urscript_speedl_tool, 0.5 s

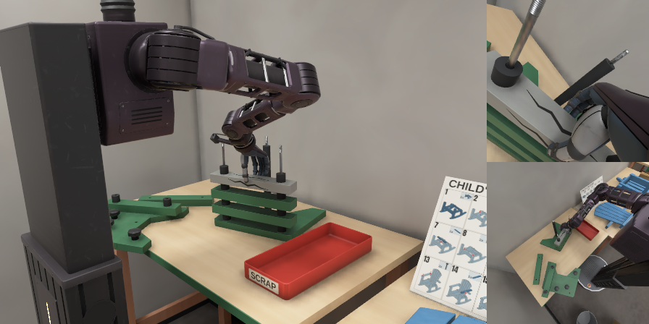R 12 369 1213, 0 100 0, 52 0 85, 47, tips 13 9 105, 18 68 105, 3 68 106, -11 68 102, -23 66 92. Base. Camera 1290, -1 26 97, 100 4 0

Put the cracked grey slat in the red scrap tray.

speedl(in_tool([0.001, 0.000, 0.014, 0.00, 0.00, 0.00]), a=5)
rq_move(166)
set_thumb([0.002, 0.027, -0.005])
set_index([0.000, -0.018, -0.003])
set_middle([0.002, -0.007, -0.003])
set_ring([0.001, -0.001, 0.000])
set_little([0.000, 0.000, 0.001])
set_base([0.000, 0.000, 0.000])
